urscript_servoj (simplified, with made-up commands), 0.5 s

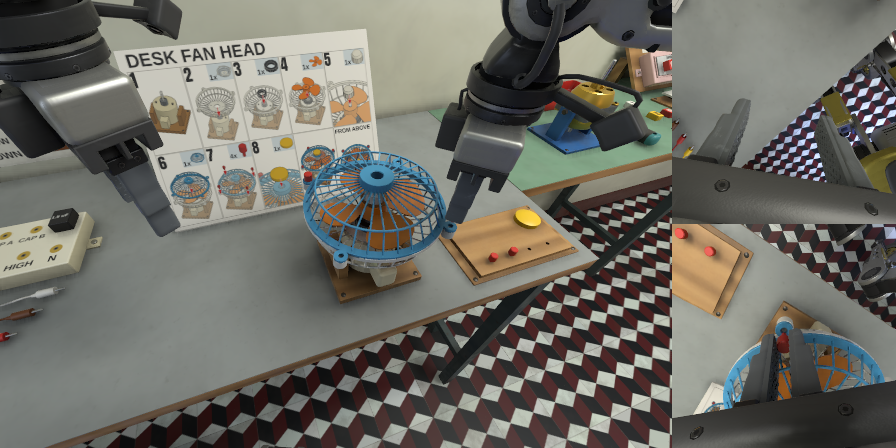R joints 110 41 -96 114 -74 90 7, 379 -132 172, 0 0 -100, -91 41 0, 11. L joints 132 54 -106 126 120 -92 30, 313 190 227, 0 0 -100, -63 -78 0, 58. Torso joints 362. Base. Head 2 47. Camera 120 3 414, 68 3 -73, 4 -100 0
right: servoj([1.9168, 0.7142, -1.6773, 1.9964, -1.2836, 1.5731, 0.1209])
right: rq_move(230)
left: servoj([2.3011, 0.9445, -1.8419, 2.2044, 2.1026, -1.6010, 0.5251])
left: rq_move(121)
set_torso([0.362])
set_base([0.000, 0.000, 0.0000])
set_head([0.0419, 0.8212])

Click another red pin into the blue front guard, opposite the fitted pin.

right: servoj([1.9043, 0.7179, -1.6841, 2.0027, -1.2986, 1.5616, 0.1202])
right: rq_move(255)
set_base([0.000, 0.000, 0.0001])
set_head([0.0392, 0.8210])
